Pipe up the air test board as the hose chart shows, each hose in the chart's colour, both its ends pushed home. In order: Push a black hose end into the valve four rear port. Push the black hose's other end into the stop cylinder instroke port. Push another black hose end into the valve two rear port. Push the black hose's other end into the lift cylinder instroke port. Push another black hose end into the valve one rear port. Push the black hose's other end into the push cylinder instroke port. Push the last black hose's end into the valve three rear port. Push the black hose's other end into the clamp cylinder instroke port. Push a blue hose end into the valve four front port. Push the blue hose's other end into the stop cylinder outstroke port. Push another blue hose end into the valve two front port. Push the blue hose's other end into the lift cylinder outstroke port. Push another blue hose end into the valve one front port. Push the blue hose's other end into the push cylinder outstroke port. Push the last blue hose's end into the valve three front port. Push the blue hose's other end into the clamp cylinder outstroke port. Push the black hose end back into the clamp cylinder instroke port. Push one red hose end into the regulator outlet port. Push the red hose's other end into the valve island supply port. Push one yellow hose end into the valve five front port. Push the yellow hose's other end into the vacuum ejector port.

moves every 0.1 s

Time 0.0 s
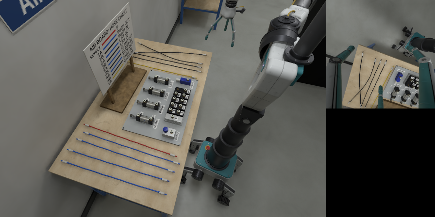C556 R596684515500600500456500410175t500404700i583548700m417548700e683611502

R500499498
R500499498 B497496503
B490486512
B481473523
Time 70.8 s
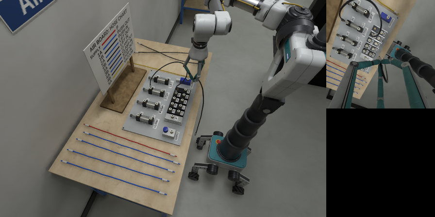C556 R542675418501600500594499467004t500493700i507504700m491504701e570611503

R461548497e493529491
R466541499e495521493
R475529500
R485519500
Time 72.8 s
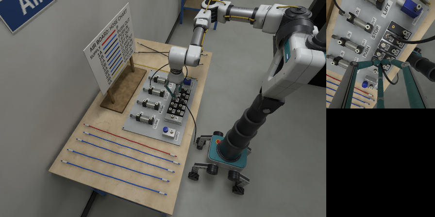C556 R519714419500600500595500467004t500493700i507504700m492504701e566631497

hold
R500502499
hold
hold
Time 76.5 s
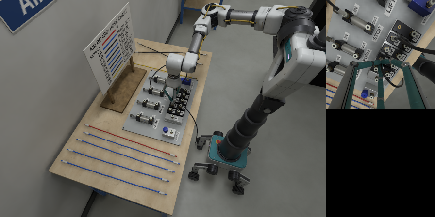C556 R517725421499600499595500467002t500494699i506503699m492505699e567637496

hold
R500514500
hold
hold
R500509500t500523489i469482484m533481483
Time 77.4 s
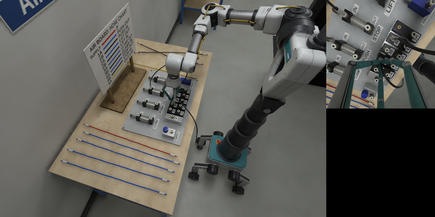C556 R516725421500600500594500467010t500489698i509505698m490506699e567637496

R501494498t500493501m493504501
R498489495t500499500i502501500m498501500
R494485491
R487479485m501499500
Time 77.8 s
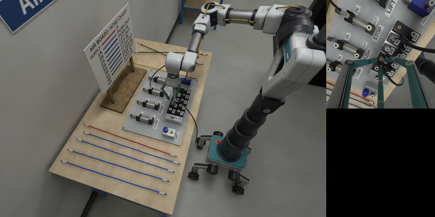C556 R515723420500600500595500467024t500482699i516509699m484509699e566635495

R482472482i499500500
R477461483
R475451488
R475441496
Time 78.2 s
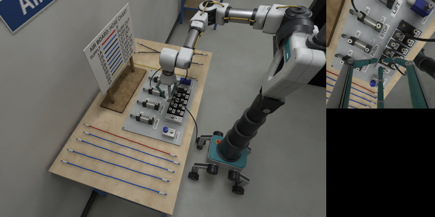C556 R508711415500600500595500467023t500482699i515509700m485509699e562629489

R477435502t500497500i503501500m497502500
R483431505t500494500i505503500m495503500e497462499
R492431507500502500500e499462502
R506437505500505500500
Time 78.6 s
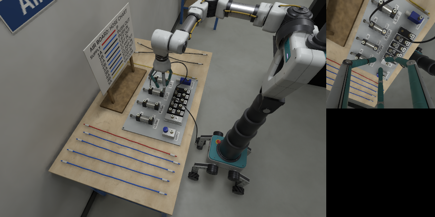C556 R501689417500600500594500467033t500477699i520511700m480511699e560617488

R522447501500511500500
R540466494500519500500
R555484488501527499500e510490516
R566501483500534499500e510496516
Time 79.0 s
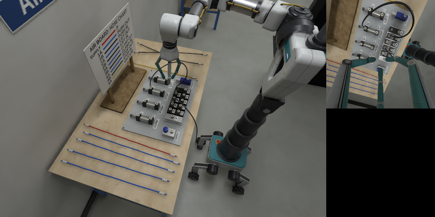C556 R512675416499600500586501449034t500476699i520512700m480512699e563610493

R572510480500539499500e509499514
R574517480500542499500e507503511
R573521481500543499500t500502500i498499500m502499500e505505508
R568529486500544498500t500506499i492495498m508495498e504512507
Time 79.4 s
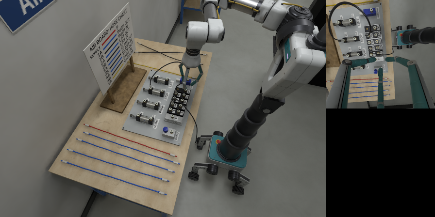C556 R537680410499600500554501416033t500477699i520512700m480511699e565610497

R563539491501545497500t500502500i499499500m501499500
R557549497503547494500
R552557502505548493500m497502501
R548562505507548491500
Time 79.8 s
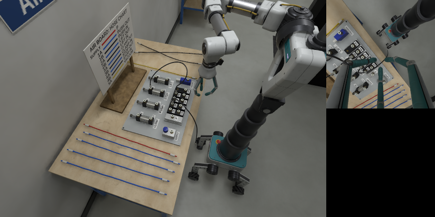C556 R557695409504600502502502400029t500479699i518511699m482510699e565618497

R546564506509548491500
R543565506510547493500
R539566505510546496500t500502500i498499500m502499500
R532567502508544502500t500506499i492496498m508496498
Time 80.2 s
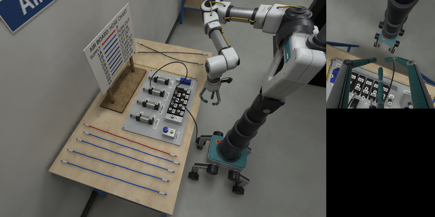C556 R573718412516598508450515415029t500480699i518510699m482510699e567634496

R524568500506542508500t500501500i499499500m501499500
R515568497503540515500
R510569495501538519500m497502501
R507568493498536522500
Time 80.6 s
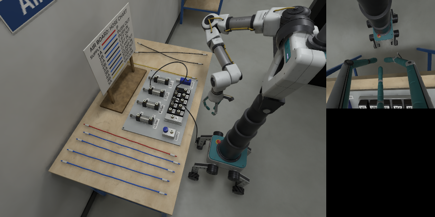C556 R578741411507600507415510449025t500481699i517509699m484509699e574654496

R506566493496535523500e542561500
R505558494496531520500
R504549495497526516500
R502534496498518511500
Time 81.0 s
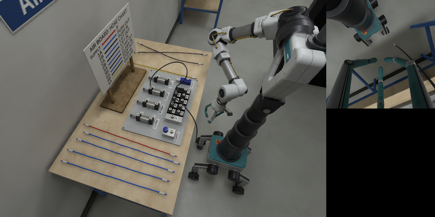C556 R578762409487599505402488484026t500481699i517509699m484510699e587673494

R501521497499511506500
R500509498499505503500
R500503498
hold
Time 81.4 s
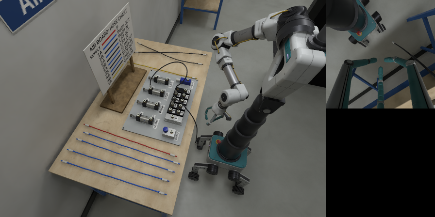C556 R578768409482598506402482494026t500481699i517509699m484510699e591678493

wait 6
R500500499
hold
hold
hold
R496507493500501500500
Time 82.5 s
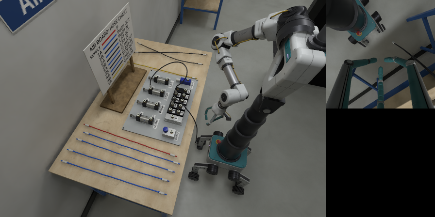C556 R578768409482598505402482494026t500481699i517509699m484510699e591678493

R492515486500502500500e496506487
R487526477500503501500e494512476
R483534470500503501500e494515469
R480540465499504500500e496519463
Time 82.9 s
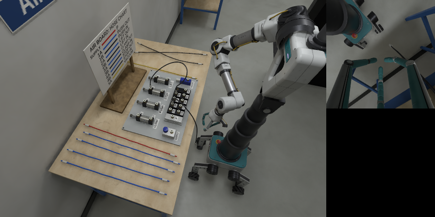C556 R573777401482598506402482497026t500481699i517509699m484510699e589682486

R478543463499504500500e497520460
R480544465499504500500e499519460
R481543469499503501500e501517463
R486538477499502501500e503513471
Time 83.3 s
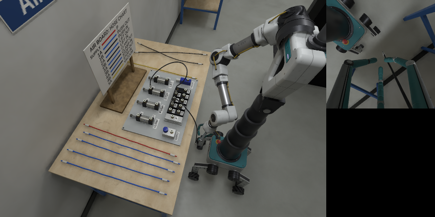C556 R566793390482598506402482502026t500481699i517509699m484510699e588689471

R491531486499502501500e504510480
R495521493
R498512497
R499505498
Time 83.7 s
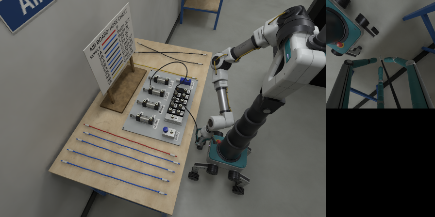C556 R564800387482598506402482504026t500481699i517509699m484510699e589692465

hold
R500500499
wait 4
R498505500
R494511502
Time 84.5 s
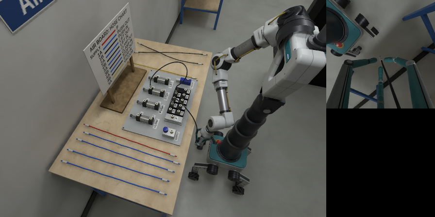C556 R564801387482598506402481503026t500481699i517509699m484510699e590692465

R491516502
R490517503t500502500i498499500m502499500
R492514502i497499499
R495510501t500504499i494497498m505497498
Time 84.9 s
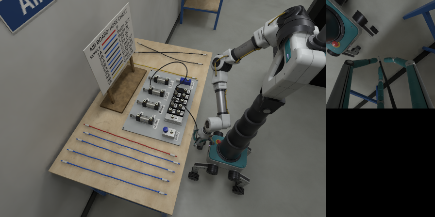C556 R561806389482598506402481503022t500482699i515509699m485509699e590693463

R498505500t500503500i498499500m502499500
Rt500503499i497498499m504498499
Rt500500501i501501501m499500501
Rt500502500i498499500m502499500
Rt500503499i497498499m503498499
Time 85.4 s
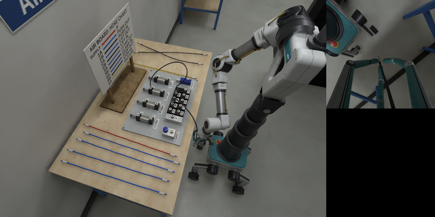C556 R560808389482598506402481503016t500485699i512507699m488507699e591693463

Rt500503501i498499501m503498501
Rt500503501i498499501m502499501
Rt500503501i498499501m502499501
Rt500506500i496498500m504497500
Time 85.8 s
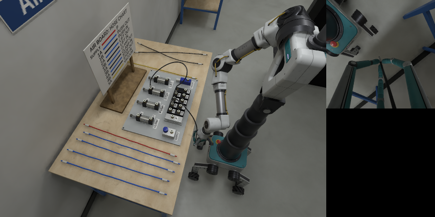C556 R560808389482598505402481503007t500490700i509505699m491505700e591693463

Rt500506500i496498500m504497500
Rt500501500i499500500m501499500
Rt500506497i493496497m508496497
Rt500507497m508495497
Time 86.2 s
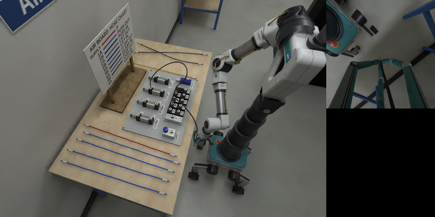C556 R560808389482598506402481503004t500493700i508505700m492505700e591693463

hold
hold
R504487499500499500500t500508497i490494496m510494496
R509472498500497499500t500509497m511493496e492490513
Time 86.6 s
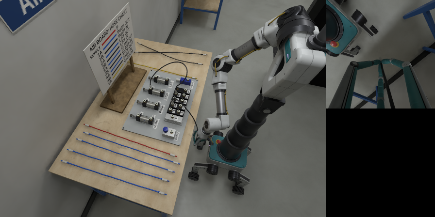C556 R561807389482598505402481503004t500493700i508505700m493504700e591693463

R514452498500495498500e487484520
R518439499501494498500e484480522
R521429500501494497500e484478524
R522424503501493497500i489494496e484476524
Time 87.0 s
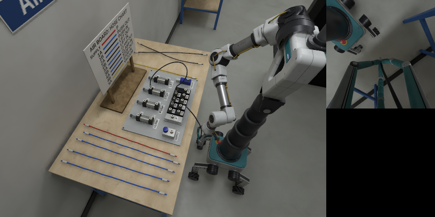C556 R566788388483598504401483497003t500493700i508505700m493505700e586687471

R521423511501492496500e484472529
R519425521501491494500e485468535
R516427532501490491500e486461542
R512428540501489488500e488454547
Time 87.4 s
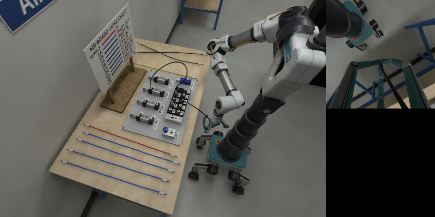C556 R573763394489599503401489487003t500493700i508504700m493505700e581677482

R508429544502489484500e488447547
R504429544503489481500e488443542
R497428540503488480500e487439535
R489426535502487482500e488438530
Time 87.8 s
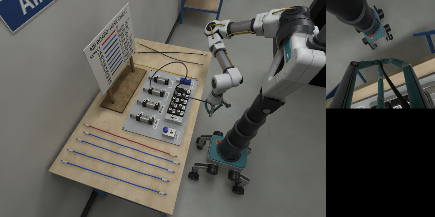C556 R576739410507600504404508474003t500494700i508504700m493505700e577659497

R481425530500486486500e490438526
R475424527499485491500
R471424525497484495500
R467426525496483500500
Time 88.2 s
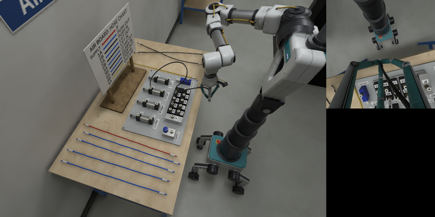C556 R570717419517598505410518460003t500494700i508504700m493505700e575638506

R461431526495481505500
R456437527494479509500
R450443528495477511500
R446448527496475511500
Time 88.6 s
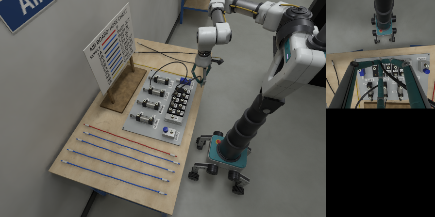C556 R554692430508600501423507436003t500494700i508504700m493505700e580624514

R443456525497471509500
R443464523498466505500
R445475521500461503500
R447483519500457501500e493492494
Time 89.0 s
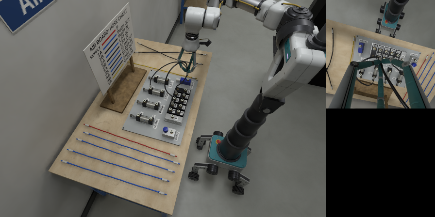C556 R534679438501600499452500412003t500494700i508504700m493505700e581618515

R448491520500457501500e493495494
R449497524500458501500
R450505533501465501500
R451512542501472501500
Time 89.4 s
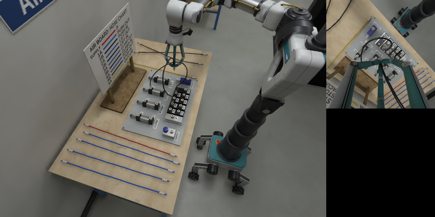C556 R516677447501600499498499400003t500494700i508504700m493505700e578617513

R452520551501479501500
R453525556500484501500e502510501
R457531555500488501500
R463536550501491501500
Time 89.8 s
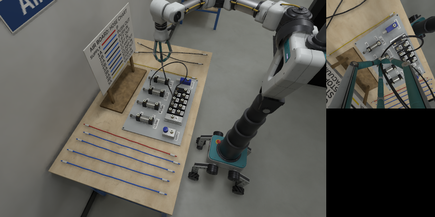C556 R499685465501600499520499402003t500494700i508504700m493505700e578620512

R474544538501494502500
R484550526501496502500
R492552513
R497551506501499501500
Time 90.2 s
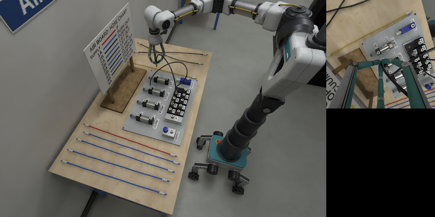C556 R492701477501600499526499403003t500494700i508504700m493505700e577627511

R500543501
R501534499
R501521498e501508499
R501512498
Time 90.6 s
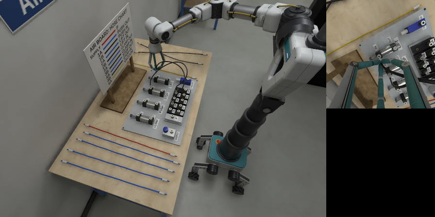C556 R491715477500600500526500403003t500494700i508504700m493505700e577634509

R501505498t500507498i491495497m509494496
hold
Rt500506498i492496497m508495496
hold
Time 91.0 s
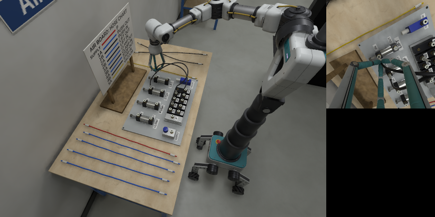C556 R491716477500600500526500403003t500494700i509504700m493504700e577634509

hold
Rm508495497
hold
hold
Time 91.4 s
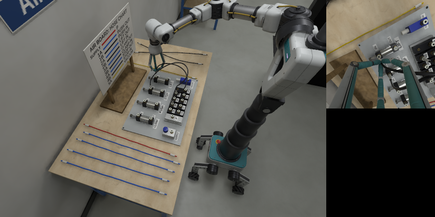C556 R491716477500600500526500403003t500494700i509504700m493504700e577634509

hold
hold
hold
hold
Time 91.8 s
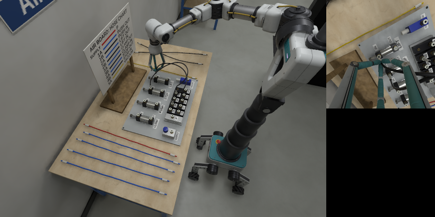C556 R491716477500600500526500403003t500494700i509504700m493504700e577634509

hold
hold
hold
hold
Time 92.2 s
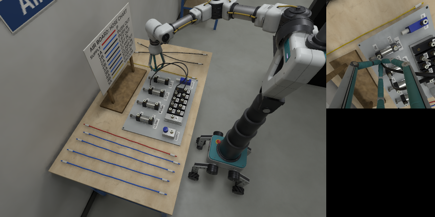C556 R491716477500600500526500403003t500494700i509504700m493504700e577634509

hold
hold
hold
R502504500
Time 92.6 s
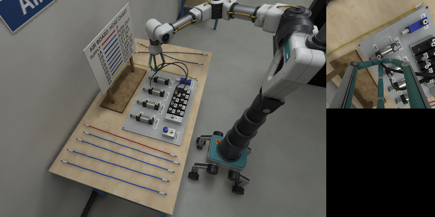C556 R491716477500600500526500403003t500494700i509504700m493504700e577634509

R503509502
R503512501
R501510500
R500507498
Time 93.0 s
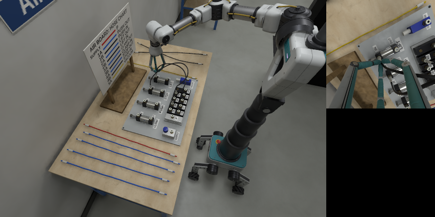C556 R492720478500600500526500403003t500494700i509504700m493504700e578635509

R499505497
R499504497
R499504497i491496497
R500503498t500506498
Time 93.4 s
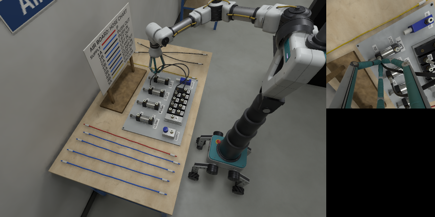C556 R491722477500600500526500403003t500494699i509504700m493504700e577636508

R500503498
R500503500i490495496m509494496
R499502502t500507498m510494496
R498502504i489494496m511494496
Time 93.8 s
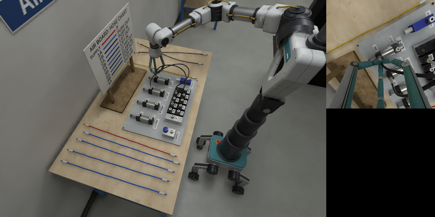C556 R491722477500600500526500403003t500495699i509504700m493504700e577637508

R498503504
R498505503
R499506501
hold
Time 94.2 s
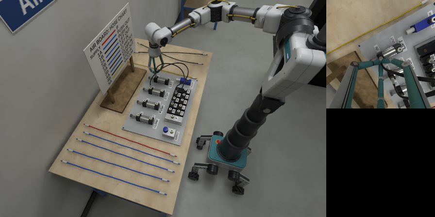C556 R490723479500600500526500403003t500495699i509504700m493505700e577637508

R501504499
hold
hold
R502506500
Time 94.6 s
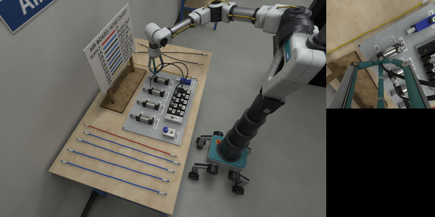C556 R490723479500600500526500403003t500495699i509504700m493505700e576637507

R502509500t500513494i481490491m519488491
R502512500t500522490i470484485m529482484
R502515500t500527487i465481481m535479480
R502517500i465481481
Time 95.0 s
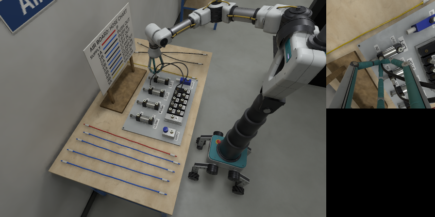C556 R490724479499600500526500403001t500496699i507503699m494505699e576638507

R502518500
R501515500
hold
hold
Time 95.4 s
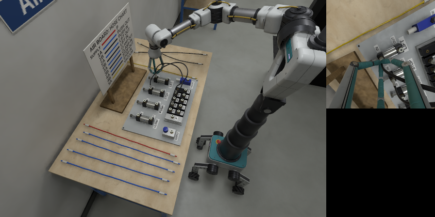C556 R490725479499600500526500403001t500496698i508503699m494505699e576638507

hold
R502509499t500523490i469483484m531481484
R502504499t500509495i484491492m516490492
R502502499t500493500i501502499m498500499
